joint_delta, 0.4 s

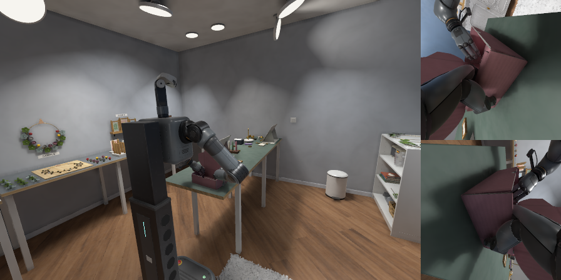R joints 6 46 -53 105 16 -18 -37, 503 -90 29, 69 -4 -73, 5 100 -1, 3, tips 17 33 123, 24 53 124, 6 52 124, -13 53 120. L joints 16 51 -51 108 52 -32 -59, 514 146 36, 53 -2 -85, 6 100 2, 10, tips 15 -38 121, 25 -64 124, 6 -63 124, -14 -61 120. Torso joints 758. Base. Camera -655 -730 649, 82 53 -20, 53 -85 -4

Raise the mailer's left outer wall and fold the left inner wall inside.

R500499499493502511497497t505531487i499489495m500487492r500497499 L449478512490436567462490t506472486i498518493m500508497r501505498 B500500500
